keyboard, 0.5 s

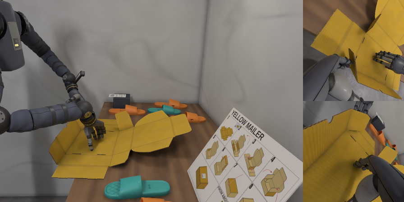R -241 513 1063, 16 99 2, -2 -2 100, 96, tips 16 -10 122, 21 101 126, 4 107 125, -13 107 122, -28 104 102. L -377 424 1266, 1 31 -95, -66 -71 -24, 96, tips 15 12 123, 20 -107 124, 4 -106 125, -13 -107 122, -28 -103 103. Base. Camera 529, 1 28 96, 100 -4 0

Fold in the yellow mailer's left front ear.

R> x13 L> d11 r6 s21 index 1 1 1
